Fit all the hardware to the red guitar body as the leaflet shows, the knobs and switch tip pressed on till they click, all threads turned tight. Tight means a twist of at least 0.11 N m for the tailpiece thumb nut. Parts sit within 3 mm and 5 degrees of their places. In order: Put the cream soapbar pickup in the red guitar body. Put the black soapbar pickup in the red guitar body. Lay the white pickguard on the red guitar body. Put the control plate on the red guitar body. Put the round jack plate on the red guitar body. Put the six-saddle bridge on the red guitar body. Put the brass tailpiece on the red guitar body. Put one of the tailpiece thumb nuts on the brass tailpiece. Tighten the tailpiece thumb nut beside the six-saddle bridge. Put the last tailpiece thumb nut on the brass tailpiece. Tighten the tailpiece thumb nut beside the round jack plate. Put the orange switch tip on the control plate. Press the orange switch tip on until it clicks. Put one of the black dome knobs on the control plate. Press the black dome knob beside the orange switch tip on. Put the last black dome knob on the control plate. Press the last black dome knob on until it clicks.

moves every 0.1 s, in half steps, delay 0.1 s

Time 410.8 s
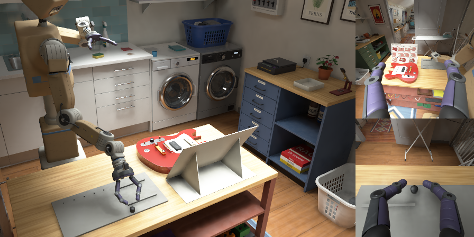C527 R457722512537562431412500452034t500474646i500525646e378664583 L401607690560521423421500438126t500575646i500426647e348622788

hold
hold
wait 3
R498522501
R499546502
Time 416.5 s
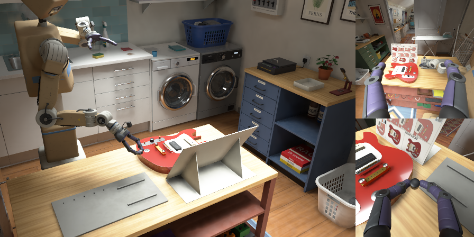C527 R459710595577561481476499403016t500484646i500517646e348668595 L400607690560521423421500438126t500575646i500426647e348622788

R501500625502456501500e506500494
R500502621500456500500e516500491
R501508611500458500500e521502494
R501514592501464502500
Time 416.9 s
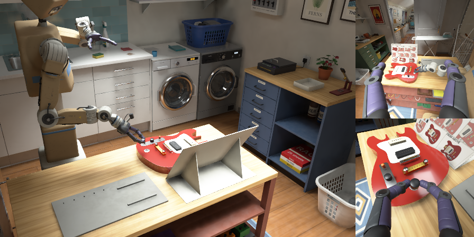C527 R459711619579561502504499400016t500484646i500517646e349668594 L400607690560521423421500438126t500575646i500426647e348622788

R499524565502474501500
R499532538502484499500
R499520517500492500500
hold
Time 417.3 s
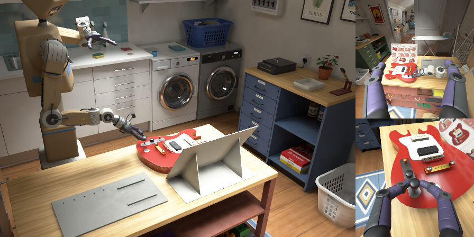C527 R460717632577562515520499402016t500484646i500517646e353669595 L400607691560521423421500438126t500575646i500426647e348622788

R498498501
R498498499
hold
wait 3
R499506498501500502500
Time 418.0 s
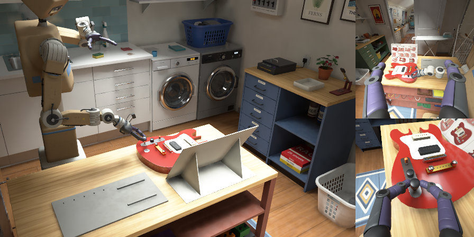C527 R460717632577562516521499402016t500484646i500517646e353669595 L400607690560521423421500438126t500575646i500426647e348622788

R499514496
R499512496
R498508499
R498508501
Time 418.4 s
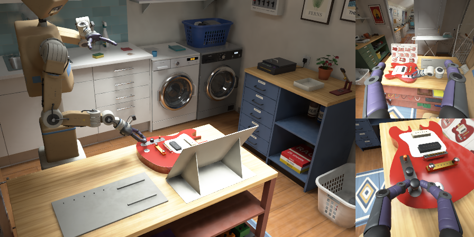C527 R460720631576563516521500402016t500484646i500517646e354669595 L400607690560521423421500438126t500575646i500426647e348622788

R498508501
R498504501
hold
hold
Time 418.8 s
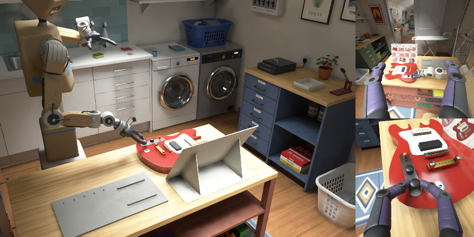C527 R460722631576563516521500402016t500484646i500517646e354669596 L400607690560521423421500438126t500575646i500426647e348622788

hold
R498502499
R498506499
R498504501
hold
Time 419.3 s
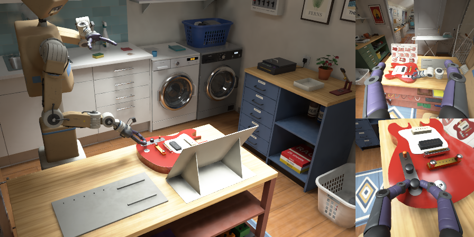C527 R460723631576563516521500402016t500484646i500517646e354669596 L400607690560521423421500438126t500575646i500426647e348622788

hold
hold
Rt500506498i500490497
Rt500499500i500499500
Rt500498500i500502500
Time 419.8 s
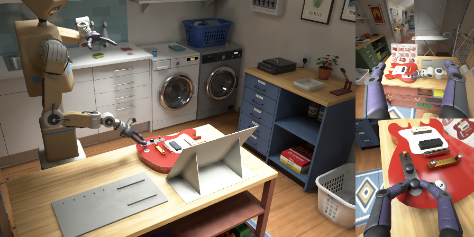C527 R460723631576563516521500402016t500484646i500517646e354669596 L400607690560521423421500438126t500575646i500426647e348622788

Rt500496500i500504500
Rt500496500i500504500
hold
Rt500498500
